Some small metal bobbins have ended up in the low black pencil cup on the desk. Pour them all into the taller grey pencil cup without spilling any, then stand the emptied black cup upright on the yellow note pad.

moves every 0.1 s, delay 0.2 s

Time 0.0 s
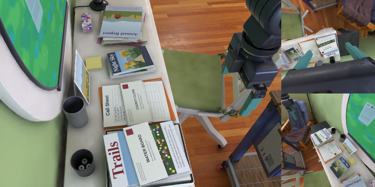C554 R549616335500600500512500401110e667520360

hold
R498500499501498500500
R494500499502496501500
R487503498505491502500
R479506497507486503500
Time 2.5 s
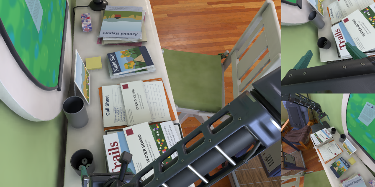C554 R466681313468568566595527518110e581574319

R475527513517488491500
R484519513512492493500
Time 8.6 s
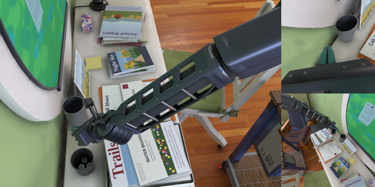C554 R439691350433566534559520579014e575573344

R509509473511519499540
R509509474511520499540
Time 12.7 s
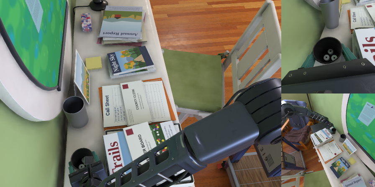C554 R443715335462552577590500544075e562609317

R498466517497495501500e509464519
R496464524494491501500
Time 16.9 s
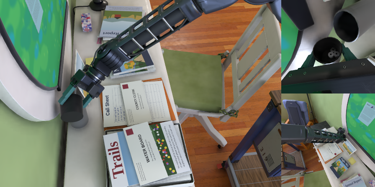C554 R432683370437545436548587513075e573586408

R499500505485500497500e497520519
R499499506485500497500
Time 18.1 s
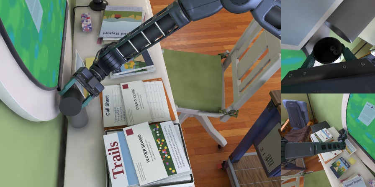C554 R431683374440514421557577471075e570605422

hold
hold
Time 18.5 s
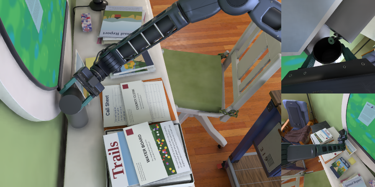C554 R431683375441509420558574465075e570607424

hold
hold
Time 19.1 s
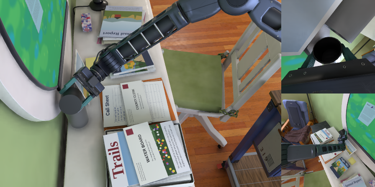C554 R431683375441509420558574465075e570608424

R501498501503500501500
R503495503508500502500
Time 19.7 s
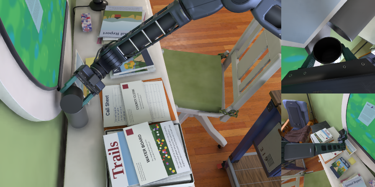C554 R432682377441515421556579473075e571604423

R527490529537498511500e528444488
R530492533539498511500e529445486
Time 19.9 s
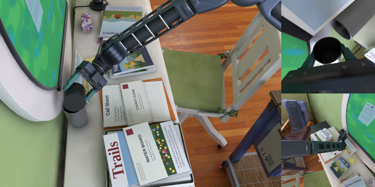C554 R435680379440525424552584486075e573597421

R531495538539498511500
R531497542539498511500
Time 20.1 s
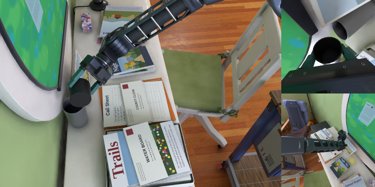C554 R439679384439536430546588505075e577589420

R529501548539498511500
R525503552539498511500
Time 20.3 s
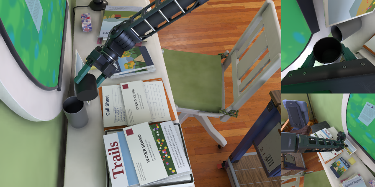C554 R445678390437547438541588525075e582580418

R520507559539498511500e524477503
R515510563539499511500e521487513
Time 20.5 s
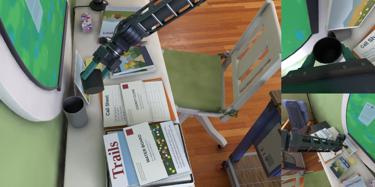C554 R449678397434555448535583544075e587573416

R508514570539499511500e517499525
R501517572538499511500e515512539
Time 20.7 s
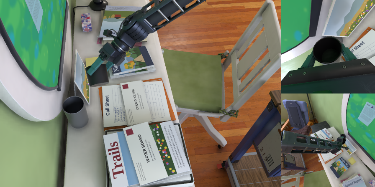C554 R452679407431561460529573562075e591569416

R494519569534499510500e514526554
R489521563530499508500e516543571
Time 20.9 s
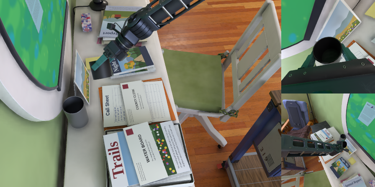C554 R453681418427563473524560576075e594567419

R485521557526499507500e520561585
R479524559526499508500e518578588
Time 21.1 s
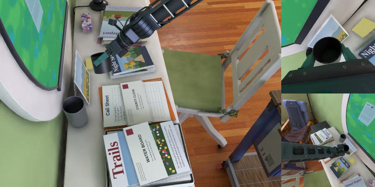C554 R452685429424563485521545587075e596570426

R473527563526499509500e513590581
R469532560525499509500e505594566
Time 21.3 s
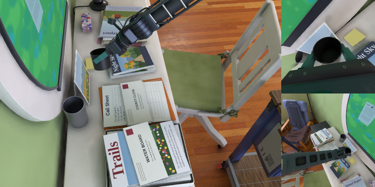C554 R450689438422562494519533593075e598578438

R469535553522499508500e498589549
R473535540517499506500
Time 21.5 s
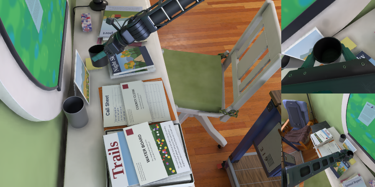C554 R446693448419559502516519597075e600591451

R479533528512500505500
R485529517
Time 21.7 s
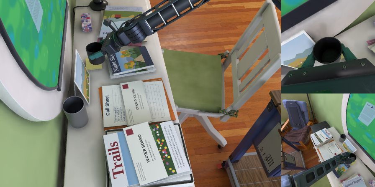C554 R441699456417555508515508599075e600605459

R489525509503500502500
R493519505
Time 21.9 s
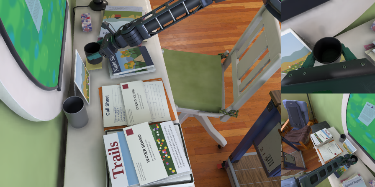C554 R438704461416553512515502599075e599615463

R495515502
R497511501
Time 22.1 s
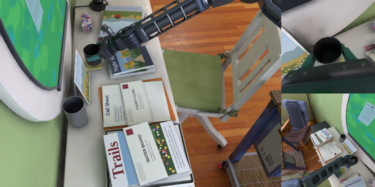C554 R436708462415552513515500599075e598621464

R498508500
R499505500
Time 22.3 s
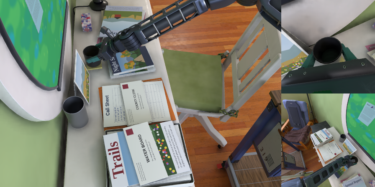C554 R435711463415552513515500599075e597624465

hold
hold
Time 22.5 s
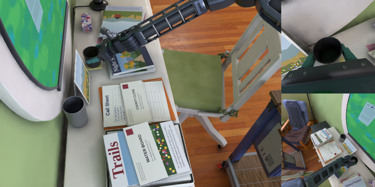C554 R435712463415552513515500599075e596626465

R500501500500500500517
hold
hold
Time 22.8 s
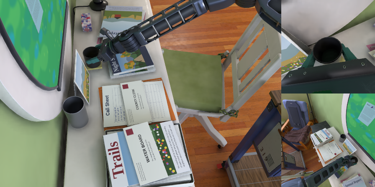C554 R435712463415552513515500599075e596626465

hold
hold
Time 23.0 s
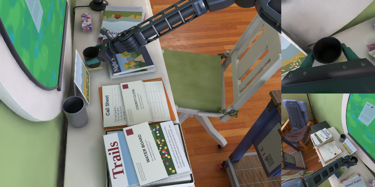C554 R435713463415552513515500599092e596626465

R505494499
R511489498
R521478497
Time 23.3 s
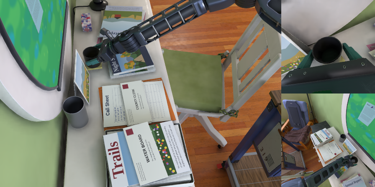C554 R435713463415552513515500599092e596626465

R528470496
R536459495
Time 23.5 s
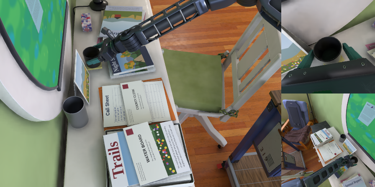C554 R437711463415552513515500599092e597625465

R541452494500500500518e539453510
R542447493e541449507
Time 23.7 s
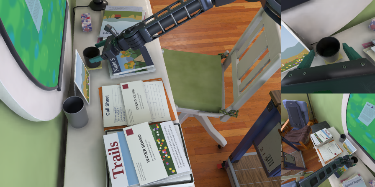C554 R441706462415551513515500599092e601621467

R541448494e539448503
R533456495e532455499
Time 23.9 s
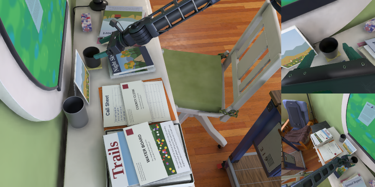C554 R448698461415551513515500599092e607614469

R525466496e524464496
R515480498e514478497
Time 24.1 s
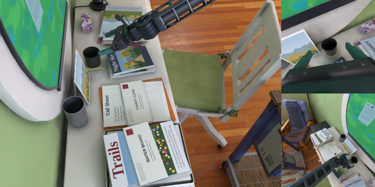C554 R454689460415551513515500599110e614606470

Re507488498
hold
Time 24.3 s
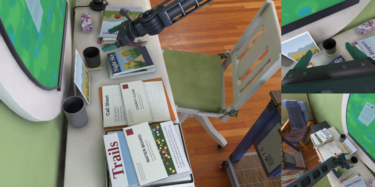C554 R458684459415551513515500599110e619600470

hold
hold
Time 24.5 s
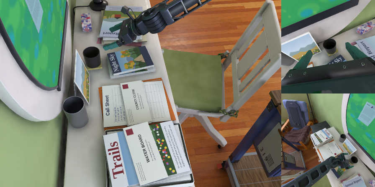C554 R459683459415551513515500599110e620597469

hold
hold
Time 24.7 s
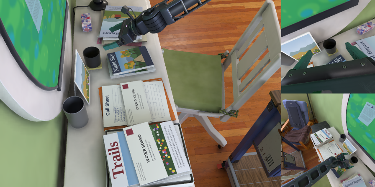C554 R459683459415551513515500599110e620597469

hold
hold
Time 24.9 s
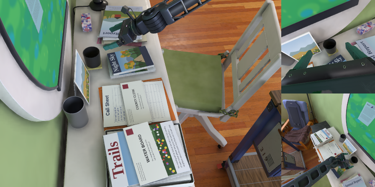C554 R459683459415551513515500599110e620597469

hold
hold
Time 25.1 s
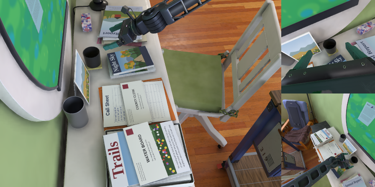C554 R459683459415551513515500599110e620597469

hold
hold
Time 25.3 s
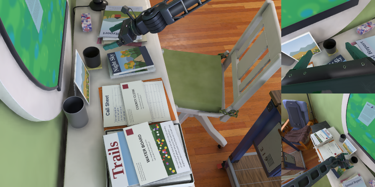C554 R459683459415551513515500599110e620597469

done
